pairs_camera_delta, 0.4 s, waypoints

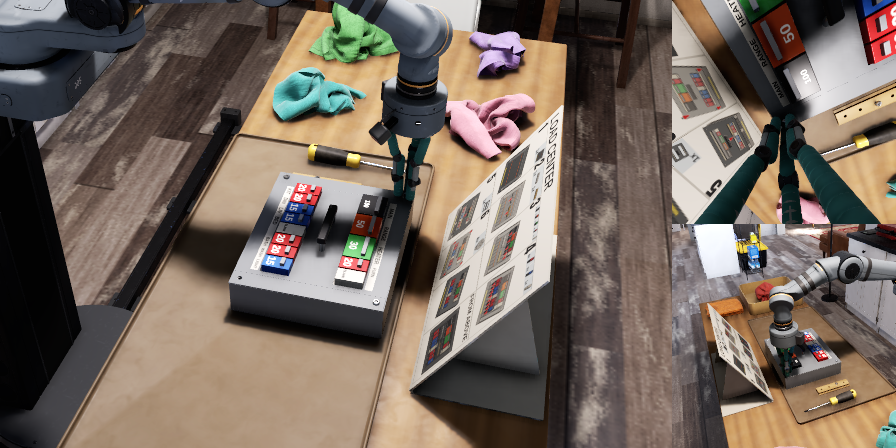R 119 -60 1478, -3 76 65, -100 0 -4, 9. Base. Camera 1837, 3 -76 -65

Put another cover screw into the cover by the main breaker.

position x=+0 y=+6 z=+5 grip=-3 | base forward=+0 left=+0 turn_left=+0.0
